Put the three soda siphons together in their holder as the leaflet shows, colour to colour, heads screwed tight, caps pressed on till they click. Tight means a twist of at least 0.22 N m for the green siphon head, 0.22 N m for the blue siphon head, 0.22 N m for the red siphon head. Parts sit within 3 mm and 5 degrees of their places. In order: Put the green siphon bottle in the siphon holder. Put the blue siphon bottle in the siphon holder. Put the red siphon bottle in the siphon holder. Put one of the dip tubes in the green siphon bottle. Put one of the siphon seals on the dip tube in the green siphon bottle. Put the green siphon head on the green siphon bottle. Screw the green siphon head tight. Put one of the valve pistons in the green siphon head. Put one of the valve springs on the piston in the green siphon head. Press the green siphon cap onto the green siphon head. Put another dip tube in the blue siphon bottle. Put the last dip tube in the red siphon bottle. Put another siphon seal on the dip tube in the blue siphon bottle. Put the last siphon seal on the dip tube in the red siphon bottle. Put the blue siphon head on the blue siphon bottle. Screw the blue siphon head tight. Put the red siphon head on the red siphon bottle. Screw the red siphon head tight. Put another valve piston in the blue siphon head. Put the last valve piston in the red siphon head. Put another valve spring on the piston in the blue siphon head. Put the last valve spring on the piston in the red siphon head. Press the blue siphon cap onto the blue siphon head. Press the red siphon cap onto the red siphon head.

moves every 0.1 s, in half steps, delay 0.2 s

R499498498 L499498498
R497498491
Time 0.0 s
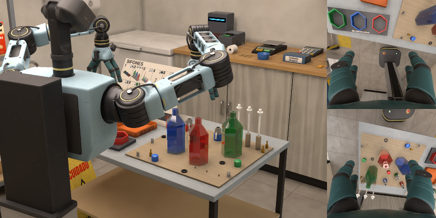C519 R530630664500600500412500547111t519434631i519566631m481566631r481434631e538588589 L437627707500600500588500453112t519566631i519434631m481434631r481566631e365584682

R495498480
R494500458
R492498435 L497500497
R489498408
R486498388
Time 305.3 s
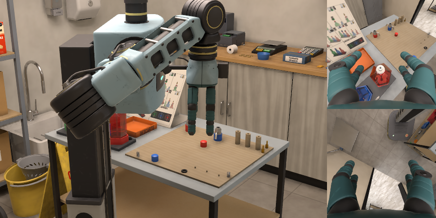C519 R520589486500600500510500600111t519434631i519566631m481566631r481434631e463569449 L446646728578559519522502402079t518546631i519451631m481451631r481548631e436605649

L608536471494506525500t500487486i500515484m500515484r500486485e517536452
L617550465493506528500t500491490i500512486m500512486r500489488
L615556460493506530500t500497497i500509491m500509491r500496495
L613560454493506530500t500498498i500503496m500503496r500498497
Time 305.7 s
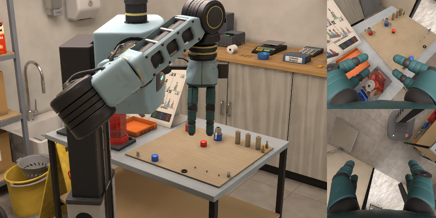C519 R520589486500600500510500600111t519434631i519566631m481566631r481434631e464569449 L460650723570569515519502402043t518528613i519469617m481469617r481530615e436609642

L608560445493508530500i500502498m500502498r500498498
L603562438493508530500t500496497i500505498m500505498r500494497
L597562432494508532500t500500499i500501499m500501499r500498499
L593562425494508532500
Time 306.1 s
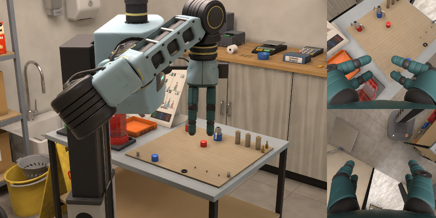C519 R520589486500600500510500600111t519434631i519566631m481566631r481434631e464569449 L480661714555583509515501401033t518524609i519475610m481475610r481525610e440613633

L586562419496506531500
L580564413496506531500r500501500e509506476
L574564408496506531500t500500501e499496485
L566566403494508532500e490490497
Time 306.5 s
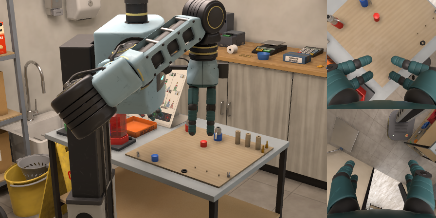C519 R520589486500600500510500600111t519434631i519566631m481566631r481434631e464569449 L495672700540592506511501401033t518525609i519475610m481475610r481524610e442616628

L558566399495508529500e489488506
L550568396495508529500e497498503
L545566391495506529500e501502508
L540566389495506529500e513514502
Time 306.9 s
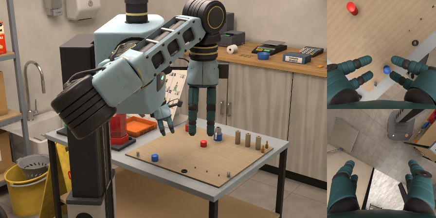C519 R520589486500600500510500600111t519434631i519566631m481566631r481434631e463569449 L504684683523597503507501400033t518525610i519475610m481475610r481524610e441615628

L534562393497506527500e517516500
L529558401498506524500e517518505
L520548417498504520500e517516505
L513534440498504513500
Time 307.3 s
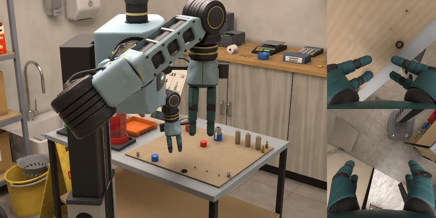C519 R520589486500600500510500600111t519434631i519566631m481566631r481434631e463569449 L509693667509600501504501400033t518525610i519475610m481475610r481524610e443616628

L506522464
L504512482498502505500
L501506491
hold
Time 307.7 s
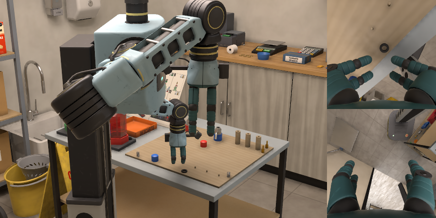C519 R520589486500600500510500600111t519434631i519566631m481566631r481434631e463569449 L511699657501600501502501400033t518525610i519475610m481475610r481525610e445619627

L500502500
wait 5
L499500503
hold
hold
hold
L500504500500496500500
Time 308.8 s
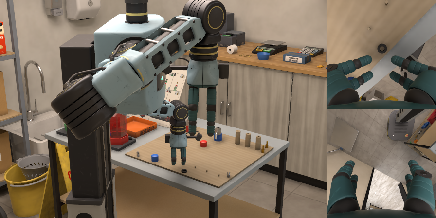C519 R520589486500600500510500600111t519434631i519566631m481566631r481434631e463569449 L511700656500600500502500400033t518525610i519475610m481475610r481525610e446619627

L500506500500490500500
L501510497500480500500e503502497
L501514496500472500500e503502503
L504520494500464500500e504504505
L504524494500458500500e505506507
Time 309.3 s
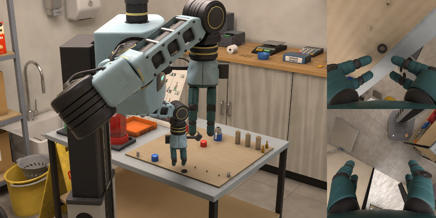C519 R520589486500600500510500600111t519434631i519566631m481566631r481434631e463569449 L511701656500600500508500400033t518525610i519475610m481475610r481525610e446619627

L506524494500456500500e508508499
L506524494500458500500e508508499
L504524494500466500500e508508499
L503524497500474500500e506506504
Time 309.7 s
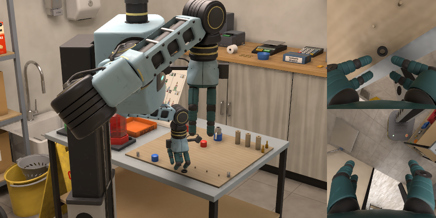C519 R520589486500600500510500600111t519434631i519566631m481566631r481434631e463569449 L512704655500600500531500405033t518525610i519475610m481475610r481524610e447621627

L502520499
L502516499499492498500
L500512500
L500508500
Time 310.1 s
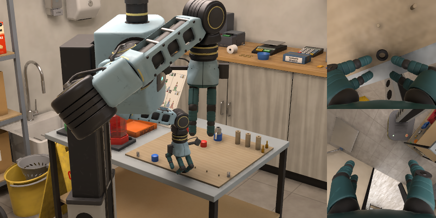C519 R520589486500600500510500600111t519434631i519566631m481566631r481434631e463569449 L513708654500600500545500411033t518525610i519475610m481475610r481524610e449622628

L501506502500500500500
hold
hold
hold
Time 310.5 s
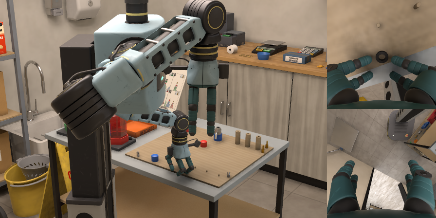C519 R520589486500600500510500600111t519434631i519566631m481566631r481434631e463569449 L513709654500600500545500411033t518525610i519475610m481475610r481524610e449622628

L501502502t500496500i500504500m500504500r500496500
L503502501
Lt500495500i500504500m500504500r500495500
L503502501t500495500i500505500m500506500r500495500
Lt500495500i500505500r500495500
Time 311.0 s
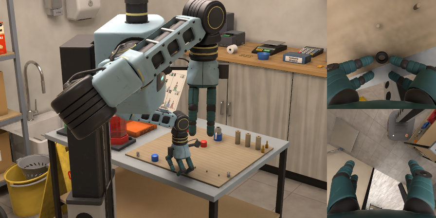C519 R520589486500600500510500600111t519434631i519566631m481566631r481434631e463569449 L513709654500600500545500411027t518521609i519478609m481478610r481522610e449622628

Lt500495500i500505500m500505500r500495500
Lt500495500i500505500m500505500r500495500
Lt500501500i500499500m500505500r500495500
Lm500505500r500495500
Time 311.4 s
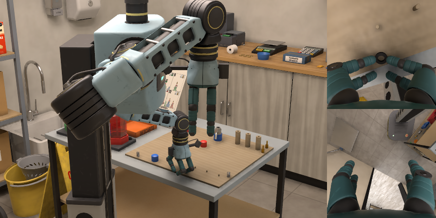C519 R520589486500600500510500600111t519434631i519566631m481566631r481434631e463569449 L513709654500600500545500411016t518515610i519483610m481484609r481515609e449622628

Li500499499m500505499r500495499
Lm500505500r500495500
Lm500505500r500495500
Lm500505500r500495500
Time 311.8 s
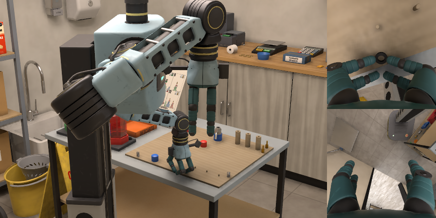C519 R520589486500600500510500600111t519434631i519566631m481566631r481434631e463569449 L513710654500600500545500411019t518517609i519482609m481490609r481510609e449622628

Lt500499499i500501499m500501499r500499499
Lt500498499i500504499m500502498r500498498
Lt500497499i500504498m500502497r500498497
Lt500497499i500504498m500503497r500497497
Lm500503498r500497498
hold
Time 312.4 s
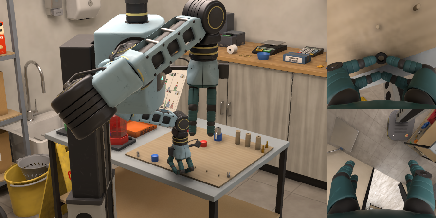C519 R520589486500600500510500600111t519434631i519566631m481566631r481434631e463569449 L513710654500600500545500411016t518515608i519484608m481493608r481506608e449622628

Li500503499
hold
hold
L500498500
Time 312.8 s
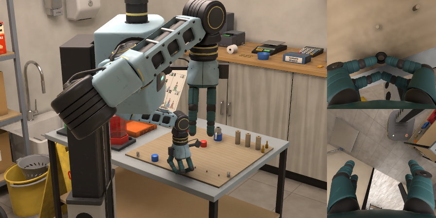C519 R520589486500600500510500600111t519434631i519566631m481566631r481434631e463569449 L513709654500600500545500411013t518514608i519485607m481494608r481506608e449622628

L500494500
L501488502
L501484502t500498499
L499482503m500503498
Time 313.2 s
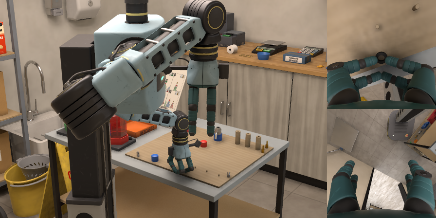C519 R520589486500600500510500600111t519434631i519566631m481566631r481434631e463569449 L513709654500600500545500411012t518514608i519485607m481494608r481506608e449622628

L498482501
Li500502499r500497498
Lt500499500
hold
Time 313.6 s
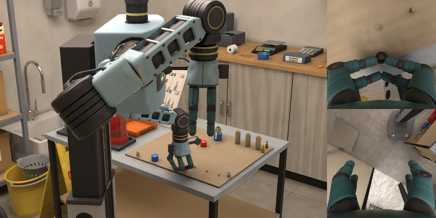C519 R520589486500600500510500600111t519434631i519566631m481566631r481434631e463569449 L513706654500600500545500411012t518513608i519486608m481494608r481506608e448621627

L501500502
hold
Li500502499m500504498
L496498506
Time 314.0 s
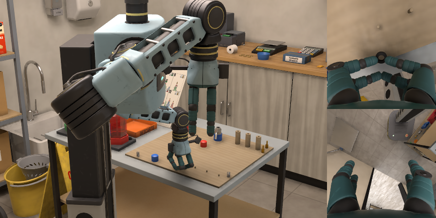C519 R520589486500600500510500600111t519434631i519566631m481566631r481434631e463569449 L513705654500600500545500411011t518513608i519486607m481494608r481506608e448621627

L489492510500496500500
L474482522500492500500t500498499r500496498
L457470534500486500500
L439460551500482500500
